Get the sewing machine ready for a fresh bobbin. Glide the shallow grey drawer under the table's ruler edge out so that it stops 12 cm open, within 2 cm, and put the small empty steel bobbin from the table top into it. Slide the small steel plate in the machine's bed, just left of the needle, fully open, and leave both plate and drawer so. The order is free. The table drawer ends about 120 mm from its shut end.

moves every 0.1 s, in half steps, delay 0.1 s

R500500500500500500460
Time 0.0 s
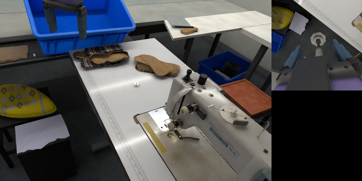C540 R453570395500600500595500469094e440476339

R514510497500498498460
R536526490498494492460
R559542483497492486500
R577554479497490484500
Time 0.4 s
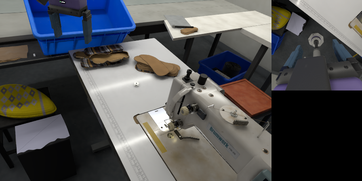C540 R458574393504600499596496472094e441477340

R587558478497488482500
R587560476497486480500
R587560476497488480460
R587560478497488480460
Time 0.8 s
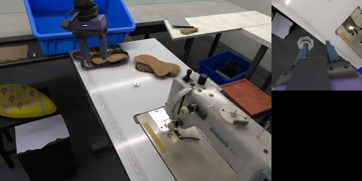C540 R477587388518598498597482481039e449482345

R587560478497488480467
R587560478495488480500
R587558478495488480500
R587558478497486480500
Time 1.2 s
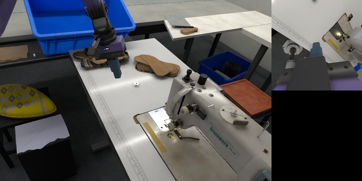C540 R497600384532595497594467491000e459490351

R587558476497486480500
R585560478497488480500
R585560478497488480500
R583560478497488480500
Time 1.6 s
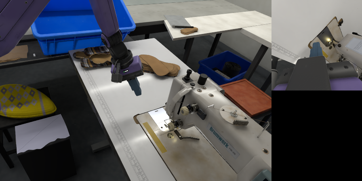C540 R516614379546589498589454502000e471502354

R573554479499490484500
R561546483500494492500e540550494
R545532488500498496500e532534497
R530522491e520522497
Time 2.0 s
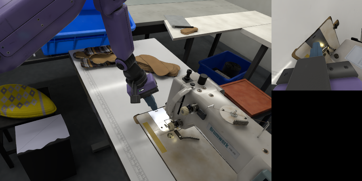C540 R531626374553585500584447507000e482515352

R518512495e512512497
hold
hold
R500500500
R502512498
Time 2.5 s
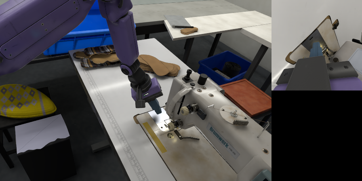C540 R534628374554584500584446507000e485519352

R504522498
R504522498
R504514498
R500508500
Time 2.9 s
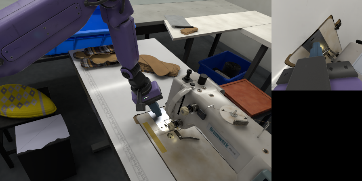C540 R535631373554584500584446507000e486522352

R498504506
R493504518
R487504529
R482504537
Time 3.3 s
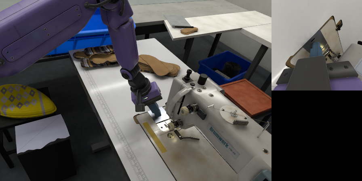C540 R534632375554584500584446507000e485523353

R482504539
R484504535
R487504527
R493504514
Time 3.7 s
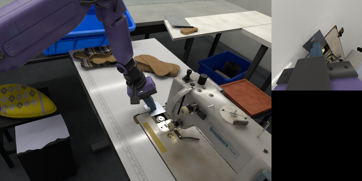C540 R530632383554584500584446507000e481524359

hold
hold
hold
R484480507502496498520
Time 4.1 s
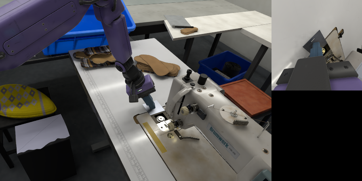C540 R530632383555584500584446507000e481524360

R464456508504494496500
R440450505504492490500
R418458506505490482500
R401476510505488480500
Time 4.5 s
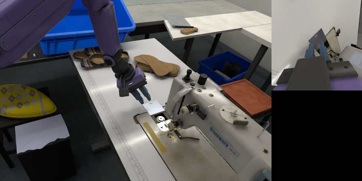C540 R519624385559580505580441510020e475516359

R397492510507488480500
R395498512507488480500
R395498512505490480500
R393498513505490480500
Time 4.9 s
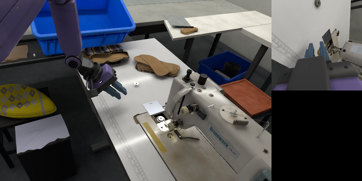C540 R496621387570570515568428513020e457515364

R393500511507488480500
R395500512507488480500
R395502512505488480500
R395512512505488480500
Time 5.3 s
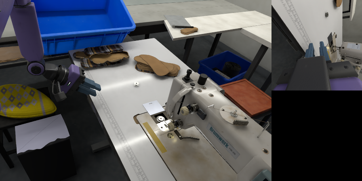C540 R473621389578557525555418515020e432520372

R401526514505488480500
R421552513505488480500
R445576514507488480500
R479590513507488480500
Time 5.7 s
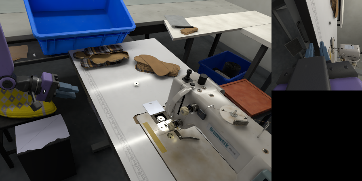C540 R453630391583543535540410515020e406534375

R507594516505488482500
R529576519503492488500
R539550520502496494500
R535530518
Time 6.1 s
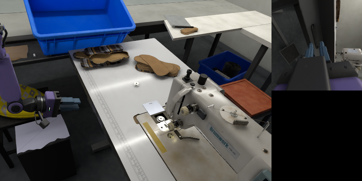C540 R456647395585531542528405514020e404561376

R526516511
R514506507
R504502502
hold
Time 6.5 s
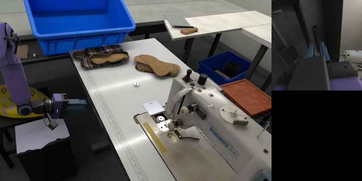C540 R460651397585531543528405514020e411566376

hold
R518506509
R533510517
R533510515
R524508511
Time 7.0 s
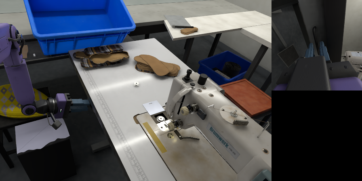C540 R464652399585531543528405514020e415567376

R512504505
hold
R500500500
hold
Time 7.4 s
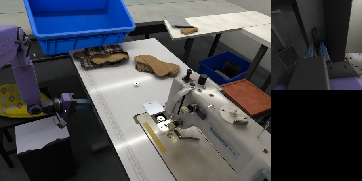C540 R467653401585531543528405514020e419568376

R500500500500500500480
hold
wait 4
R498498500
R486498493
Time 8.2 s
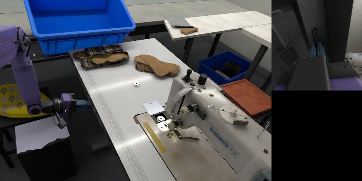C540 R467653401585531543528405514007e419568376

R471498487
R451498478
R437498471
R429498467
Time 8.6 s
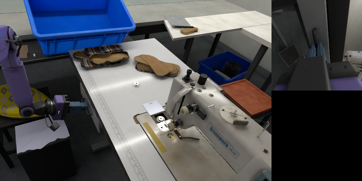C540 R459653397585531543528405514007e412568376

R427498467
R435498469
R445498474
R461498482
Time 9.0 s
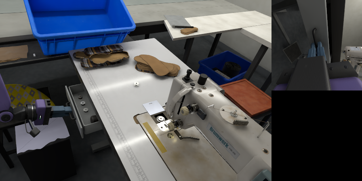C540 R445653389585531543528405514007e394568372

R475498487
R486498493
hold
hold
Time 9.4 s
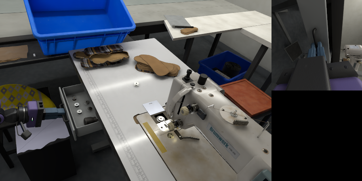C540 R440653387585531543528405514007e387568369

R498498500500500500527
hold
hold
hold
R498500498
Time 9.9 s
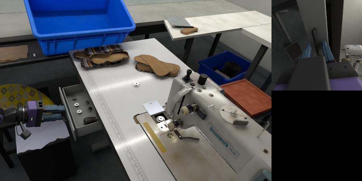C540 R440653387585531543528405514034e386568369

R486490491
R475472487502502502500
R482440493509510512500
R498410500517518523500
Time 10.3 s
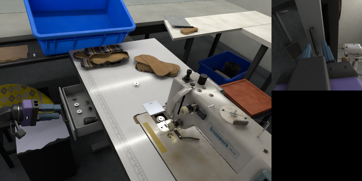C540 R436648385585532542530405512034e382565368

R514398507521526531500
R530400511523528533500
R553416520523528533500
R573434529525530535500
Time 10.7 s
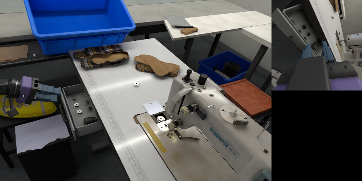C540 R440627387582547533552415491034e389536371

R589456534525530535500
R597476536525528533500
R600490538525528533500
R600496538525528533500
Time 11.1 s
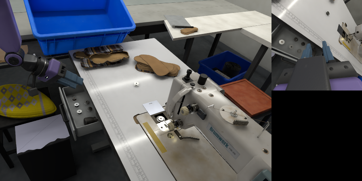C540 R460619395573564525568436464034e417517371

R600498538523528535500
R598500538523528535500
R598500538525528533500
R598500538525528533500
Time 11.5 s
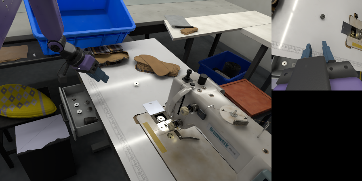C540 R482618404559578522571463439034e443512367

R599504536525526535500
R595508536523526533500
R579512531519522527500
R559516525513514519500
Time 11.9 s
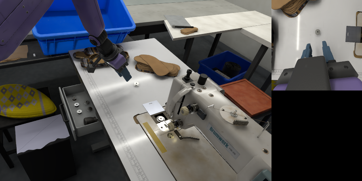C540 R503620413543587525561493421034e463513364

R541514516508506508500
R526510511
R512506507500500500500
hold
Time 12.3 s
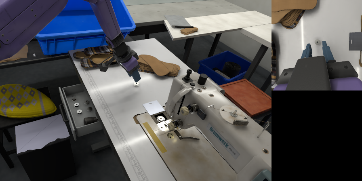C540 R511622416538588528558500419034e470517366

R500500500
hold
R502502500
R508518504
R514534509
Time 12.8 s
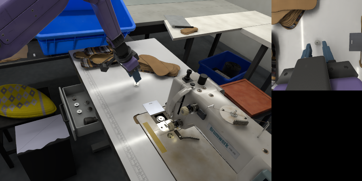C540 R512623416538588527558500419034e470518366

R516536509
R514530509
R510522506
R506514506
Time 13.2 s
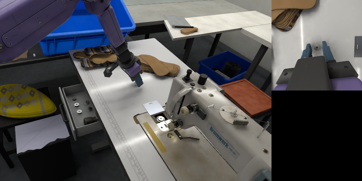C540 R515631418538588527558500419034e472525368

hold
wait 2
R500500500500500500465
hold
hold
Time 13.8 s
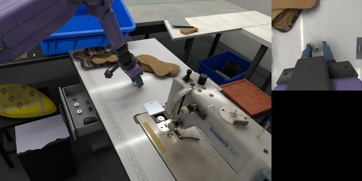C540 R515632419538588527558500419034e473527369

hold
hold
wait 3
R490474496
R474450493
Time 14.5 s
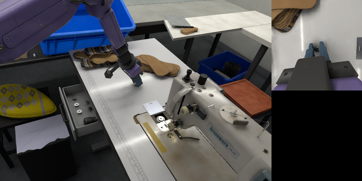C540 R515632419538588527558500419019e473527369

R446446490
R420454489
R406474488
R398494490
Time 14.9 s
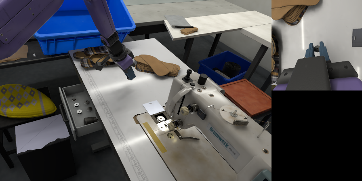C540 R504621417538588528558500419019e466515366

R394500491
R394500491
R394500491
R394502491
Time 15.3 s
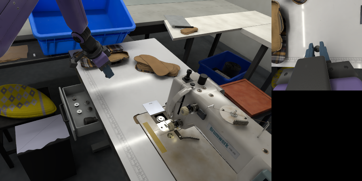C540 R481620414538588527558500419019e452511365

R394504491
R396508492
R402528492
R416548492
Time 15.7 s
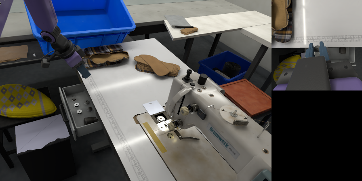C540 R458620412538588528558500419019e437510366

R444560494
R472560495
R488546497
R494530500
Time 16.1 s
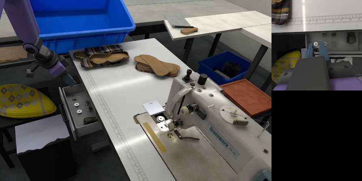C540 R445632410539588527558500418019e427520369

R498516500
hold
hold
hold
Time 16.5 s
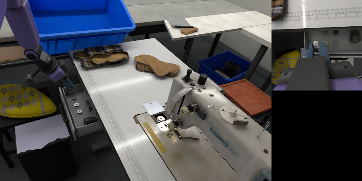C540 R444637410538588527558500419019e427524369

R512524509
R525550517
R531564519
R531564521
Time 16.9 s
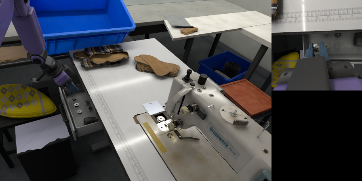C540 R448644412538588527558500418019e429529371

R525554517
R517538513
R510522508
R504512504
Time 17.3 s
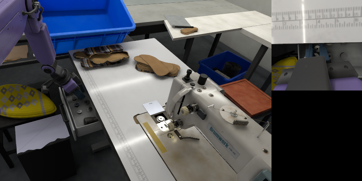C540 R453655416538588527558500418019e433542374

R502506502
hold
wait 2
R500500498500500500510
R500500498500500500509
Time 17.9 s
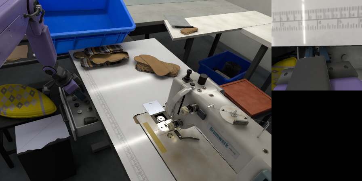C540 R453656416538588527558500419019e433543374

R500500500
hold
R496492498
R490476494
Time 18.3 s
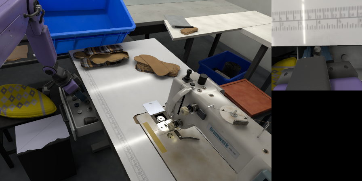C540 R453656416538588527558500419028e433543374

R481452487
R471428479
R469412479
R473404481
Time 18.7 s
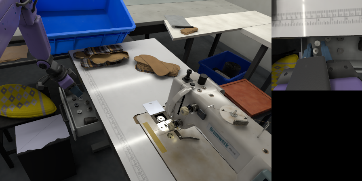C540 R449646413538588528558500419028e430533372

R479402485
R482400489
R488410491
R492428494
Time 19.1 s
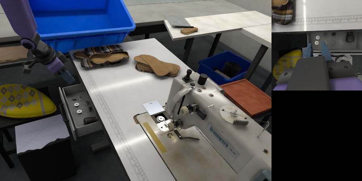C540 R444624410538588528558501419028e427512365

R496454496
R498482498
hold
R500500500
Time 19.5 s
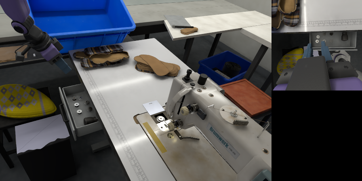C540 R442613409538588528558500419028e427503362

hold
hold
hold
hold
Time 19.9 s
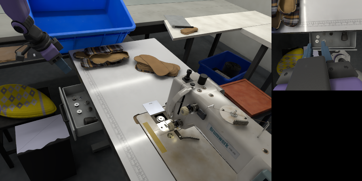C540 R442613409538588527558500419028e427503362

hold
hold
hold
hold
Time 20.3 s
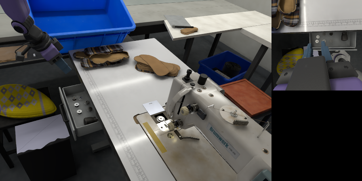C540 R442613409538588527558500419028e427503362

done
